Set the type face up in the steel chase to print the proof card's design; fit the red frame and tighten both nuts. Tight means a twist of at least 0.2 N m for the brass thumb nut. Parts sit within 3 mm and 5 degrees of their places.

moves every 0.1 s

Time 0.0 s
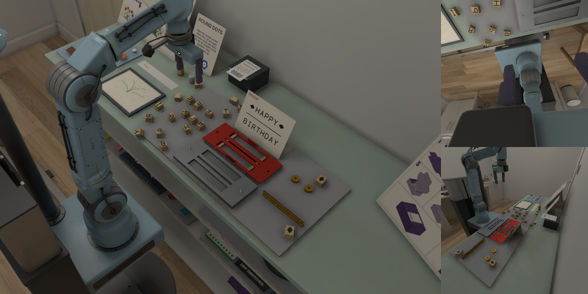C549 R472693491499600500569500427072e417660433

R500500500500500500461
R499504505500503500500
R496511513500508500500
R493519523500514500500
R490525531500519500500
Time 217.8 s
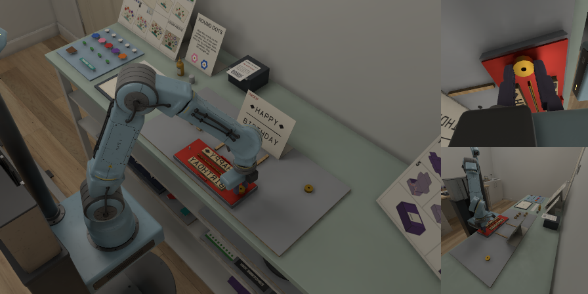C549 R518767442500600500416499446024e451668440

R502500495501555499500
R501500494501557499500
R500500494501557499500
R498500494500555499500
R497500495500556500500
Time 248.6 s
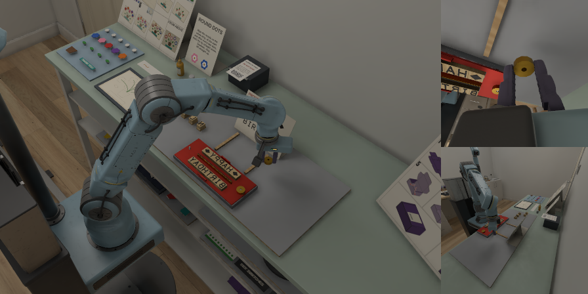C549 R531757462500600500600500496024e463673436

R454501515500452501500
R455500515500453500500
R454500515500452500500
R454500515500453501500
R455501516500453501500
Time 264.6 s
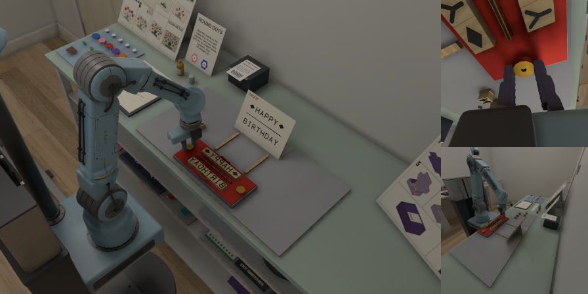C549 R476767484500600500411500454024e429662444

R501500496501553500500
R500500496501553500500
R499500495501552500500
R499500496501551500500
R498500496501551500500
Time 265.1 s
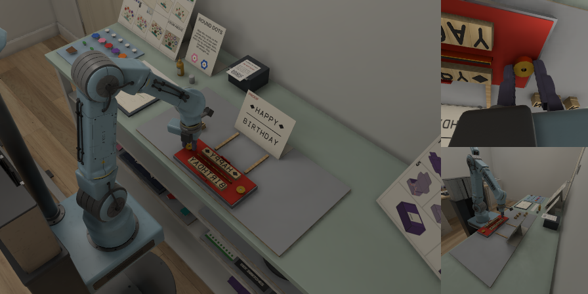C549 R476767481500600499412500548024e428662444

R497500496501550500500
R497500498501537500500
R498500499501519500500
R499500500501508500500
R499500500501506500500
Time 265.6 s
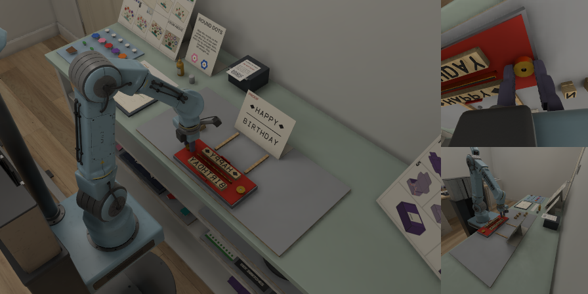C549 R476767480500600499444501583024e427662443

R499500500501506500500
R499501500501506500500
R499501500501506501500e495500506
R499500500501505501500e492501510
R499501500500506500500
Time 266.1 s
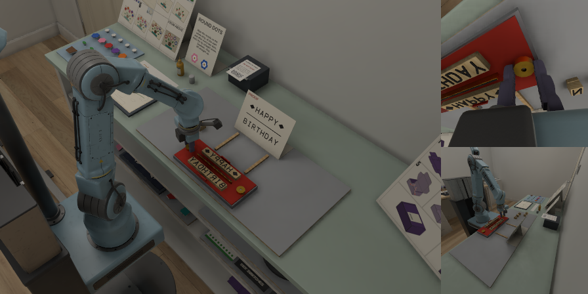C549 R475767480500600500453500588024e425662445

R499500500500506500500e492501510
R499500500500506500500e492501511
R499500500500506500500e493501510
R499500500500505500500e494501508
R500500500500503500500e496501505
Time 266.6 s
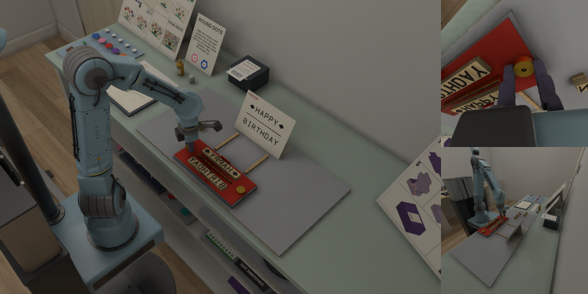C549 R475767480500600500463500593024e421662450

Re498501502
R500500500
hold
R500500500500500500512
R500500499
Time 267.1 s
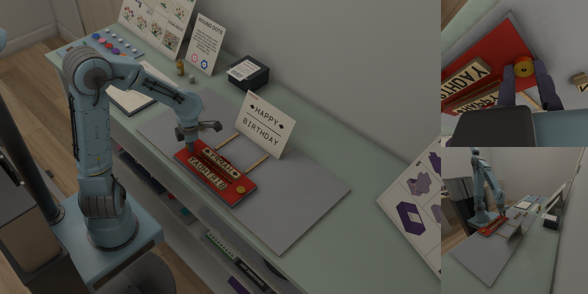C549 R475767480500600500464500593027e421663450

R501500498500498500500e499500502
R503500498500486500500e499500504
R504500500500471500500
R505500503500460500500
R505500505500452500500
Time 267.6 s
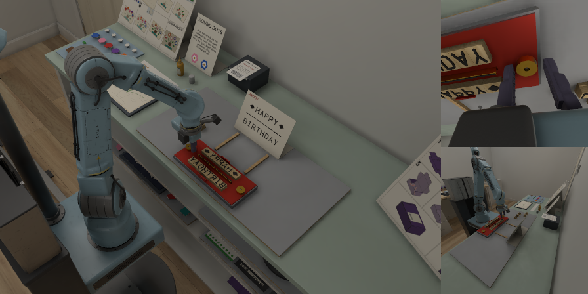C549 R477767480500600501425500566036e422663451

R504500506499449500500
R503500507499448499500
R501500508500448500500
R499500508500446500500
R498500508500444500500
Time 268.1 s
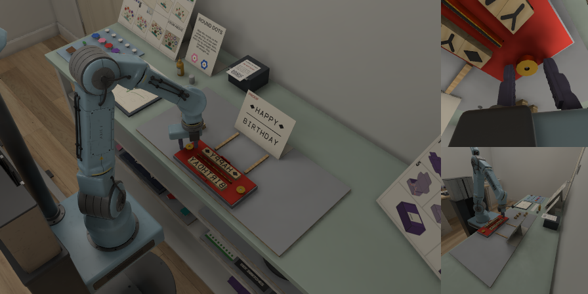C549 R477767484500600500404500472036e425663451

R496500508500445500500
R495500507500445500500
R493500505499445499500
R492500503499444499500
R492500502500445500500
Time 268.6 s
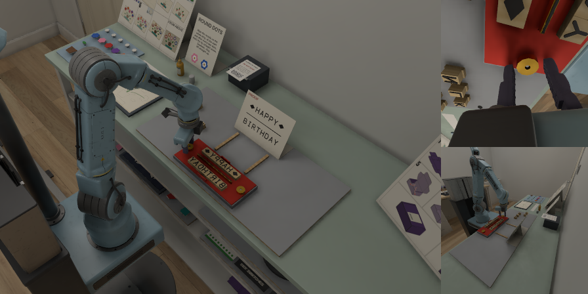C549 R474767487500600500476500403036e425663449

R492500500500446500500
R492500499500447499500
R493500497500447499500
R494500496499448500500
R494500495499449500500
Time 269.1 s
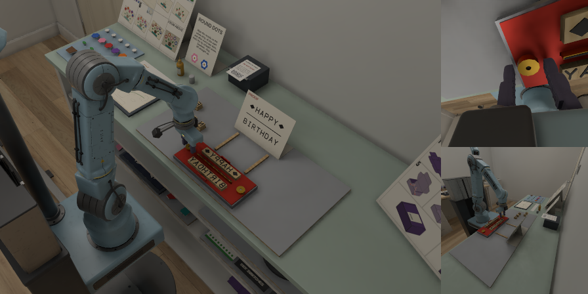C549 R470767486500600500568500426036e425662445

R495500494500450500500
R497500493500450499500
R498500493500452499500
R500500493499452500500
R501500493499451500500
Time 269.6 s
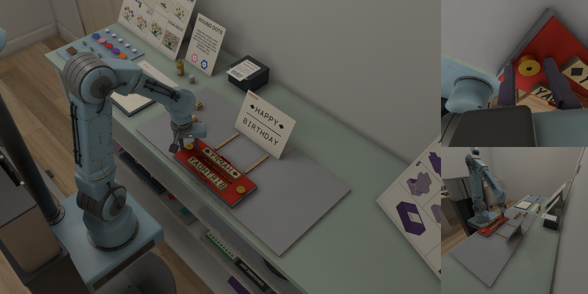C549 R469767482500600500599500511036e424661442

R502500493500452500500
R503500493500453499500
R505500495500454499500
R505500496500454500500
R506500496500453500500
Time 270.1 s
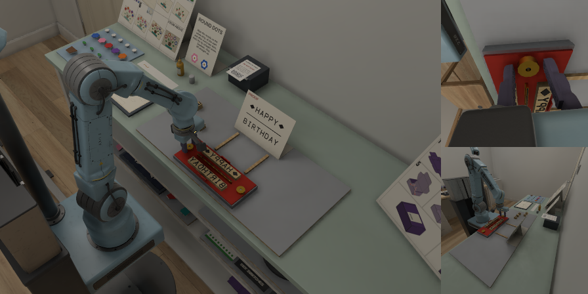C549 R471767479500600500555500584036e425661440

R507500497500453500500
R507500498500453500500
R507500500500457500500
R504500500500473499500
R502500500500488500500
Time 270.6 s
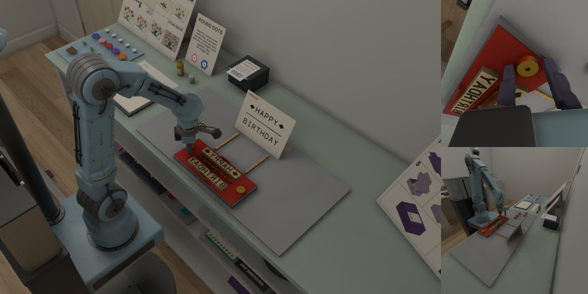C549 R474767478500600501489499599036e426661441

R500500500500494500500
R501500501500496500500
R500500501500496500500
R500500501500496500500
R500500500500496500500
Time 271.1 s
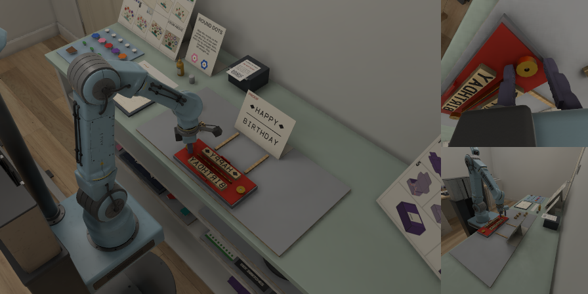C549 R474767479500600501480499598036e427661441

R501500500500496500500
R501500501500496500500
R500500501500495500500
R500500500500495500500
R501500500500496500500
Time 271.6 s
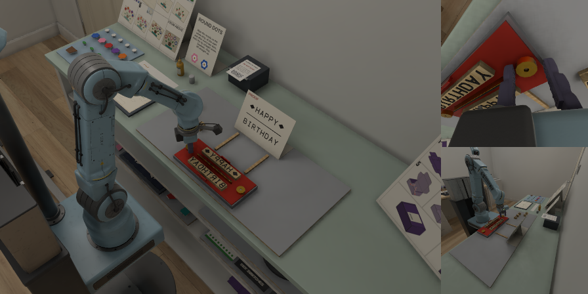C549 R475767479500600501472499596036e427661441

R501500501500496500500
R501500501499496500500e503500497
R501500500499495500500e506500494
R501500500500495500500
hold
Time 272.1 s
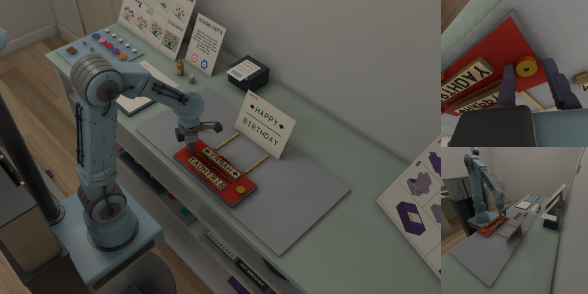C549 R475767479500600500464500593036e429662440

R500500501500499500500
hold
hold
R500500500500500500480
R500500501
R499500502500503500500
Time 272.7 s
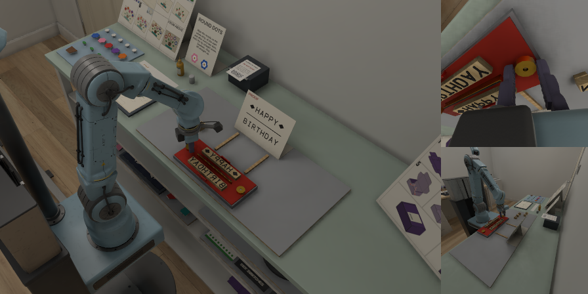C549 R475767480500600500464500593025e429662440

R498500501500516500500
R497500500500530500500
R496500500500541500500
R495500501500547500500
R495500502500549500500
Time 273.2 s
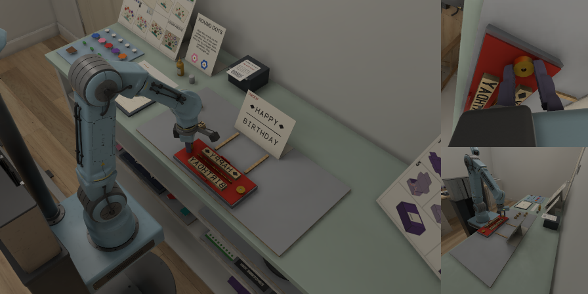C549 R473767480500600500521500598024e428661440

R495500503501549500490
R496500503501548500500
R496500504501547500500
R497500505501547500500
R497500505501548500500
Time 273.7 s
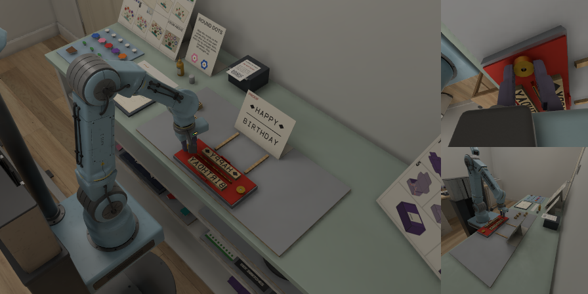C549 R471767481500600499590500544024e427661440

R498501506501548500500
R499501506501548500500
R500501506501548500500
R501501506501548500500
R502501506501550500500
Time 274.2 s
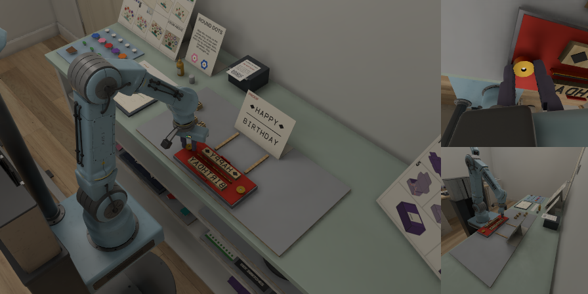C549 R471767484500600499590500456024e427662442

R502501506501550500500
R503501505501551500500
R504501504501551500500
R505501503501551500500
R505501502501552500500
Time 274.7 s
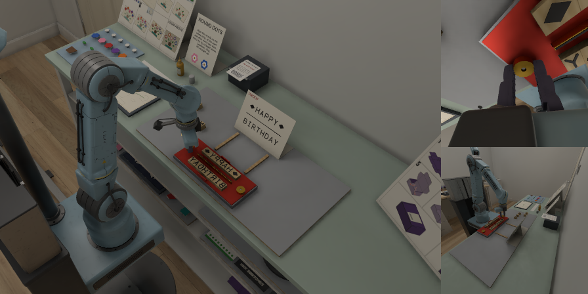C549 R473767486500600499516499401024e428662444

R505501501501553500500
R505501500501553500500
R505501499501553500500
R504501498501553500500
R504501497501553500500
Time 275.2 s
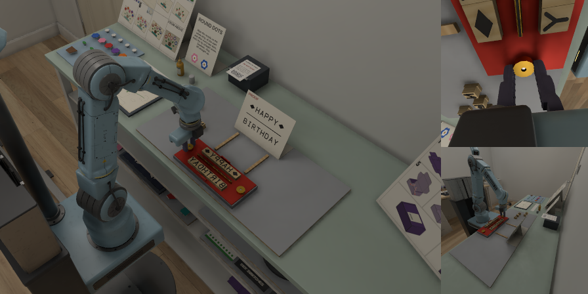C549 R476767485499600499426499433024e429663446

R503501497501554499500
R502501496501554499500
R501501496501552499500
R500501496501551499500
R499501496501552499500
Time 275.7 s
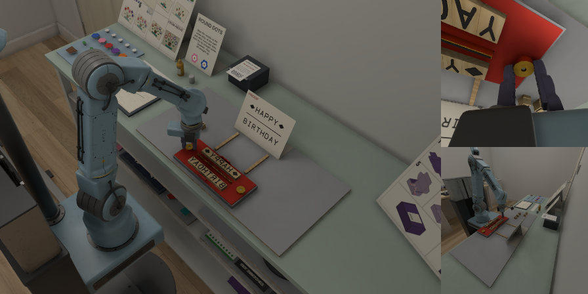C549 R477767482499600499403499526024e428662446

R498501496501551499500
R498501497501549499500
R498501498501535499500
R499501500500518499500
R499501500500510500500
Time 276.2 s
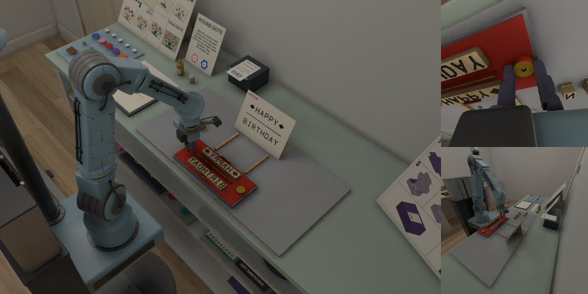C549 R476767480500600500443500582024e426662445

R500501500500508500500
R500501500500508500500e497500503
R499501500500508500500e494501508
R499501500500508500500e491501511
R499501500500508500500e491501513
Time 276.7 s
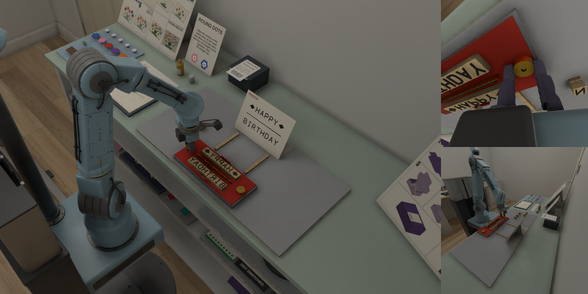C549 R475767480499600500457500590024e424662448

R500501500500507500500e491502513
R500501500500505500500
hold
hold
R501501499500500500513e498500503
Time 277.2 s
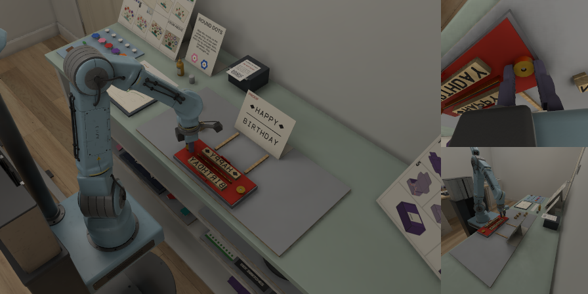C549 R475767480499600500465500594024e421663451

R502500498500497500500e497500504
R503500499500484500500e500500504
R504500501500469500500
R505501503500457500500
R505500505500450500500
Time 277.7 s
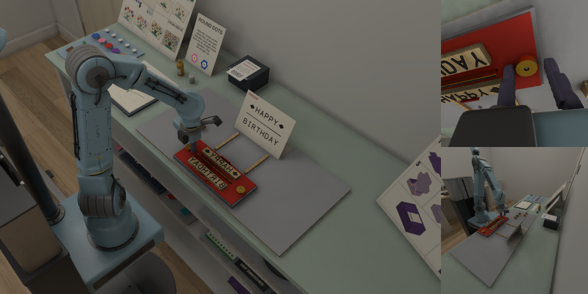C549 R477767480500600500430500571037e422663452

R504500507500447500500
R503500507500447500500
R501500508500447500500
R499500508500446500500
R497500508500445500500
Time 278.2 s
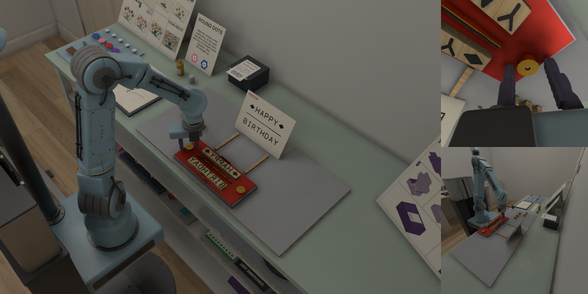C549 R478767484500600500402500478037e425663452

R496500507500445500500
R494500506500445499500
R493500505500445499500
R493500503499445500500
R493500501499446500500
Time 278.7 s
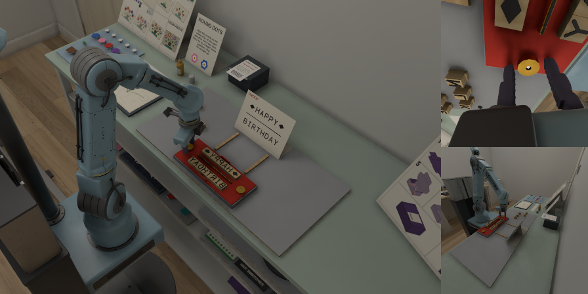C549 R475767487500600500470500405037e426663449

R492500500500447500500
R492500499500448500500
R493500497500448500500
R493500495500448500500
R494500495500448500500
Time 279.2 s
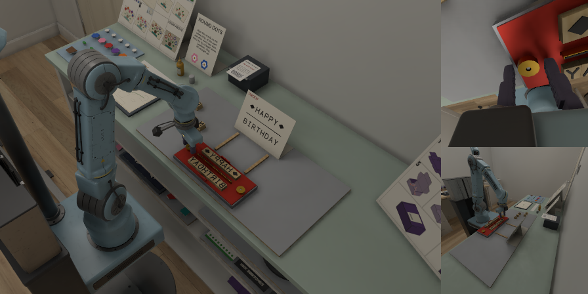C549 R471767486499600500563501422037e426662445

R496500494500449499500
R498500493500451499500
R498500493499452500500
R500500493499451500500
R501500493500452500500
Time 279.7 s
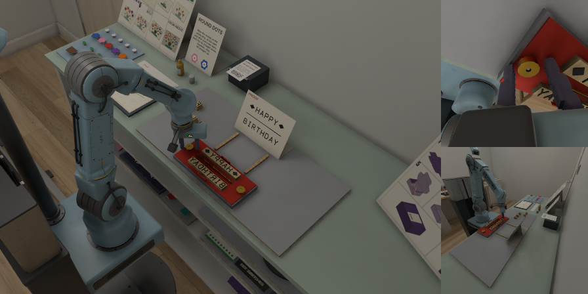C549 R469767482500600499600500505037e425661442

R502500493500452500500
R504500494500452500500
R505500494500453500500
R505500496500453500500
R506500497500454500500
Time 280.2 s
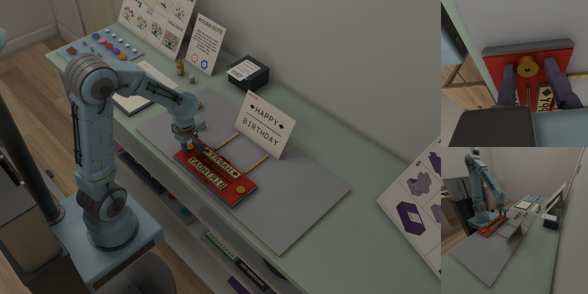C549 R471767479499600500559501581037e425661441

R507500497500454500500
R507500498500454500500
R506500500500460500500
R504500501500476500500
R501500500500489500500
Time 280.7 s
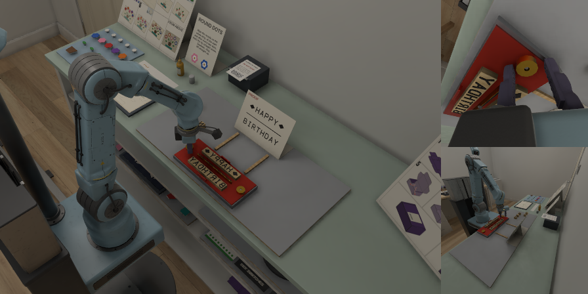C549 R475767479500600500490500600037e427661441

R500500500500494500500
R501500500500496500500
R501500501500496500500
R500500501500495500500
R500500500500495500500
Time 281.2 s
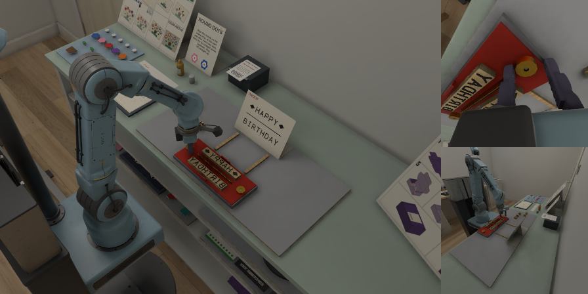C549 R475767479500600500480500598037e428662441

R501500500500495500500
R501500501500496500500
R501500501500496500500
R501500500500495500500
R500500500500495500500
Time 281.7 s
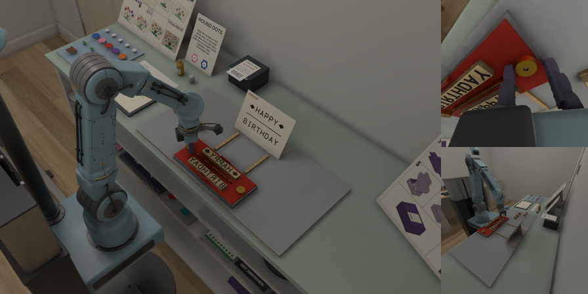C549 R475767479500600500472500596037e428662442

R500500501500495500500
R501500501500495500500e505501495
R501500501500496500500e507501492
hold
hold
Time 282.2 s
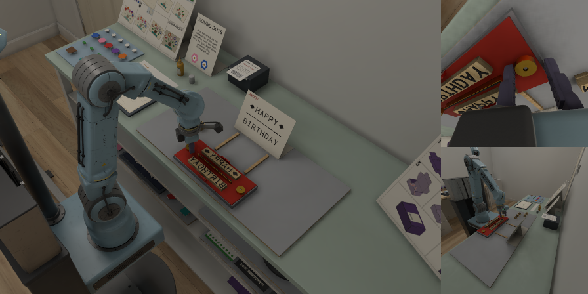C549 R476767479500600500465500594037e430662440

R499500500500499500500
R500500500
hold
R500500500500500500479
R499500501
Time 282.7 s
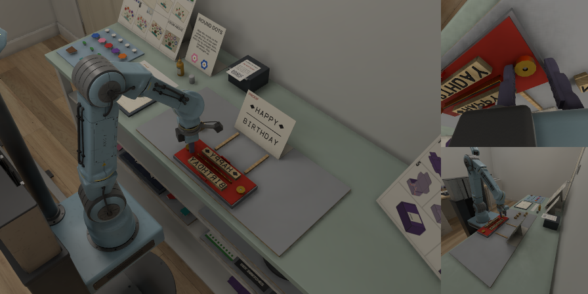C549 R475767480500600500464500593037e430662440

R499500502500505500500
R498500501500517500500
R497500500500530500500
R496500500501540500500
R495500501501546500500
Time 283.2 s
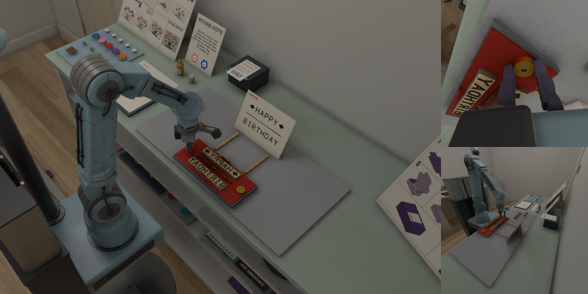C549 R474767480500600500504500600024e429662440

R495500502500548500500
R495500502500548500500
R496500503501549500500
R496500504501549500500
R497500505500548500500
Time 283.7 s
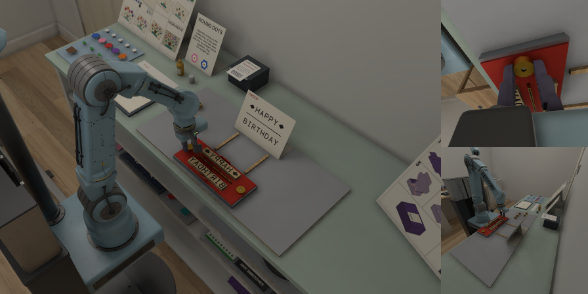C549 R471767481500600500582500558024e427661440

R497500505500548500500
R498500506501548500500
R499501506501549500500
R500501506501549500500
R501501506500548500500
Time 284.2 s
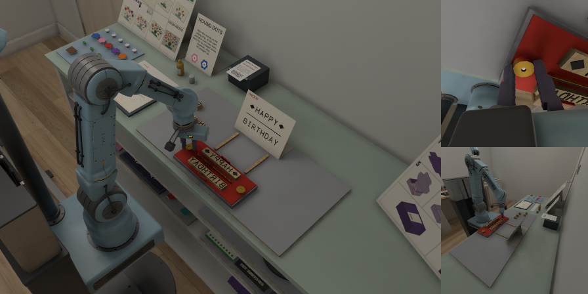C549 R471767483500600500595500470024e427662441

R502501506500548500500
R503501505501549500500
R503501505501549500500
R504501504501550500500
R505501503501551500500
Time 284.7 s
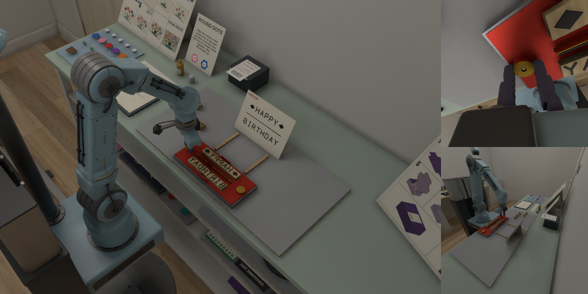C549 R472768485500600499534499406024e428662444

R505501502501551500500
R505501501501552500500
R505501500501553500500
R505501499501553500500
R505501498501553500500
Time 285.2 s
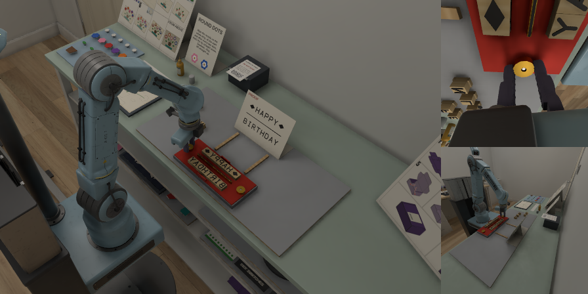C549 R475768485500600499440499420024e429663446

R504501497501553500500
R503501497501553500500
R502501496501552500500
R501501496501552499500
R500501496501551499500
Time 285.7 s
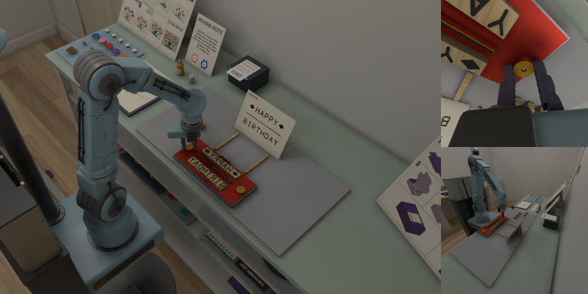C549 R477768483499600499400499506024e429663446

R499501496501551499500
R499501496501546499500
R498501498501534499500
R499501499501526499500
R499501499501521500500
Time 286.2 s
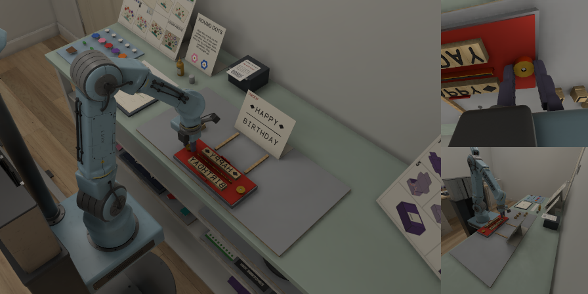C549 R476768481500600500431500572024e427662445

R499501499500520500500
R499501499500520500500e496499503
R499501500500516500500e494500507
R499501500500510500500e492501510
R499501500500508500500e491501512
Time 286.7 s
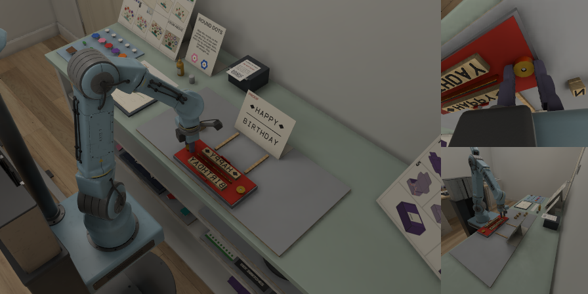C549 R475768480499600500456500590024e424662447

R499501500500507500500e491501513
R500501500500507500500e491502512
R499501500500507500500e492502511
R499501500500508500500e492502511
R499501500500508500500e492502512
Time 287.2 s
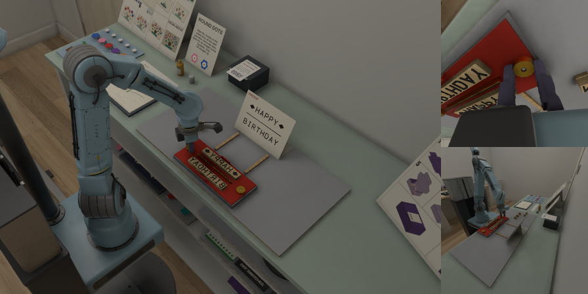C549 R475768480499600500469500595024e420663453

R499501500500508500500e491503512
R499501500500514500500e485506522
R498501499500521500500e478510533
R498501500500521499500e478511534
R498501500500517499500e482511529
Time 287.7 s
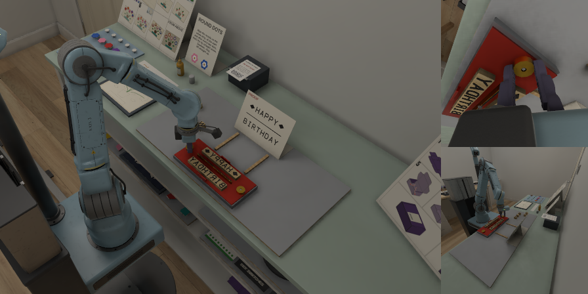C549 R474768480500600500496500600024e411667465

R499501500500511500500
hold
hold
R500501500500502500510
R500501500500501500509
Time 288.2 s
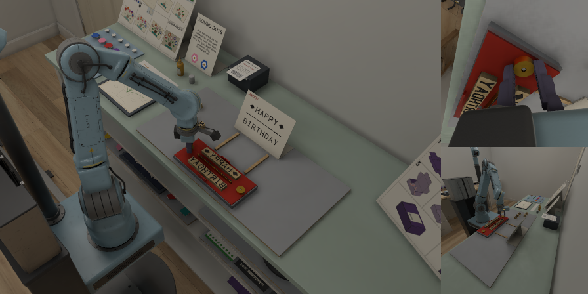C549 R474768480500600500504500600024e409668469

R500501500500501500500
hold
R500499500
R500496499e496502503
R500491498e492502504
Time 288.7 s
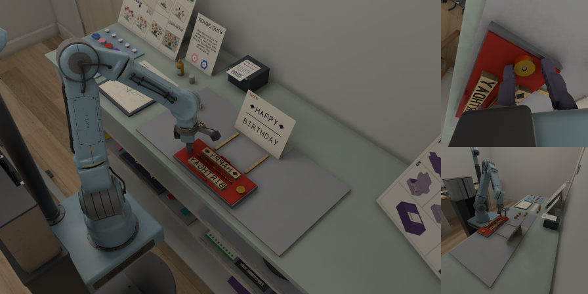C549 R474767479500600500505500600033e408669470

R499483499e487502503
R500474499500500500539e482503503
R500463500e477507509
R500456500e476510513
R500456500e480510513
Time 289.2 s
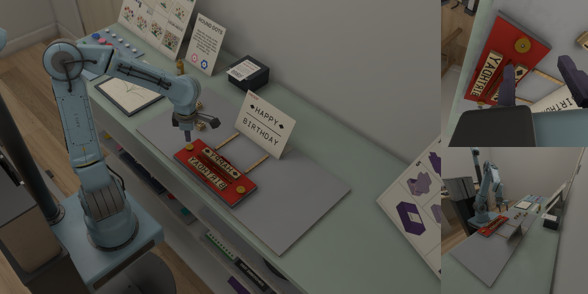C549 R474751479500600500505500600060e398671473

R500461500e487510512
R500470500e492508512
R500481500e497506510
Re500503506
R500498499
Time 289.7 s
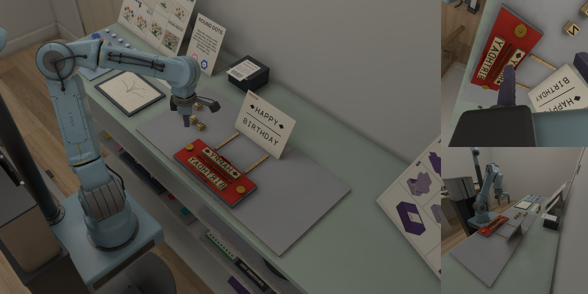C549 R474737479500600500505500600072e393675478

hold
hold
hold
hold
hold
